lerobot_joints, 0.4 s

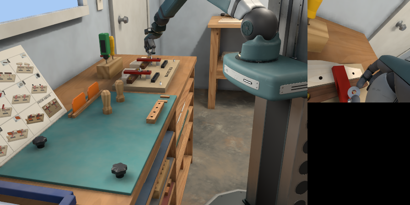R joints 76 59 66 18 3, 258 -720 884, 3 0 -100, 19 -98 0, 10, tips 16 26 107, 18 58 109, 6 45 65. Torso joints 638. Base. Camera 671 857 1284, -24 -89 -39, -96 27 -3
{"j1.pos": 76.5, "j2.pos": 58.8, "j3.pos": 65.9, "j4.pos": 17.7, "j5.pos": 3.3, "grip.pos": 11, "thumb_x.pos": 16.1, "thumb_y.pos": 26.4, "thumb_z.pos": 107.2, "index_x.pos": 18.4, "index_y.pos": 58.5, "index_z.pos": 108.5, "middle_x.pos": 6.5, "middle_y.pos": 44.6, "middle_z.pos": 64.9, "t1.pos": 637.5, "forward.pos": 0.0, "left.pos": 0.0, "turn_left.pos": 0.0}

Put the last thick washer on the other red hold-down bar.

{"j1.pos": 74.9, "j2.pos": 63.6, "j3.pos": 58.3, "j4.pos": 20.8, "j5.pos": 1.2, "grip.pos": 0, "thumb_x.pos": 16.3, "thumb_y.pos": 28.1, "thumb_z.pos": 105.3, "index_x.pos": 19.4, "index_y.pos": 53.0, "index_z.pos": 105.6, "middle_x.pos": 6.5, "middle_y.pos": 44.6, "middle_z.pos": 64.8, "t1.pos": 637.5, "forward.pos": 0.1, "left.pos": 0.0, "turn_left.pos": 0.0}
